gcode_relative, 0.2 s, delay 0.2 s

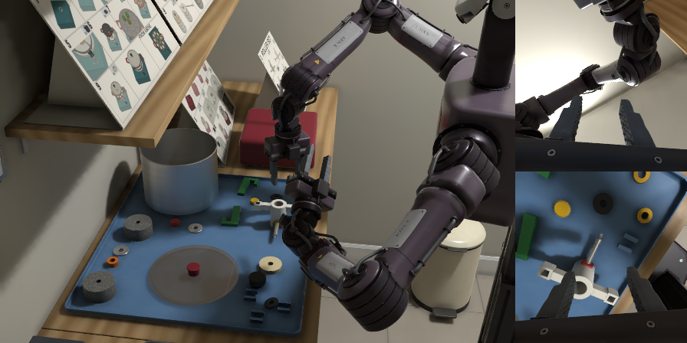R 503 -78 122, 0 1 -100, -74 -68 0, 58. L 390 47 278, 8 -86 50, 69 41 59, 42. Base. Camera 99 1273 1008, 29 -80 -52, -94 -34 1

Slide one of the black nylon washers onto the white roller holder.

T1 G91 G1 X0.7 Y13.0 Z-2.3 A-0.2 B0.1 C14.1 S58.5
